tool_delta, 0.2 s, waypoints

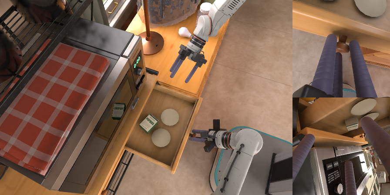R 82 820 521, -52 67 -54, 85 37 -36, 90. L 150 928 264, -65 69 30, 5 -36 93, 28. Camera 1047, -6 89 45, 100 7 0

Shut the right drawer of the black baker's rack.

R499499499500499501500 L513509516500500500488
